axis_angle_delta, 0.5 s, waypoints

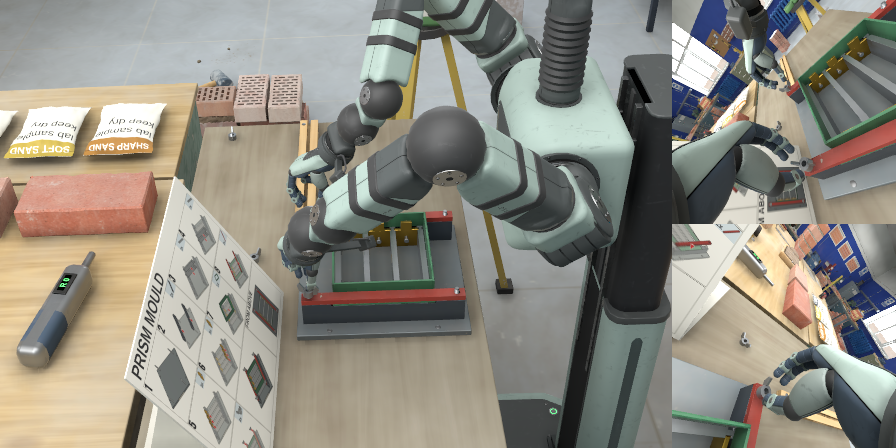R 452 -92 110, -1 -1 -100, 92 -39 -1, 22, tips 13 22 104, 20 57 105, 5 57 105, -8 34 52. L 451 115 112, 0 -1 -100, -37 93 -1, 22, tips 12 -22 104, 20 -57 105, 6 -57 105, -9 -35 52. Base. Camera 346 1166 1065, 4 -78 -63, -100 -1 -5

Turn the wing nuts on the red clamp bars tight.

right position: 0.2 -0.2 0.0; rotation: 0.00 0.00 1.00 58.1; gripper: 2.3; thumb: 0.0 -0.1 0.0; index: 0.0 0.0 0.0; middle: 0.1 0.0 -0.1; ring: 0.0 0.0 0.3
left position: 0.0 -0.4 0.0; rotation: -0.01 0.01 1.00 57.8; gripper: 2.3; thumb: 0.0 0.0 0.0; index: 0.0 0.0 0.0; middle: 0.0 0.0 0.0; ring: 0.1 0.0 0.2
base: 0.0 0.0 0.0
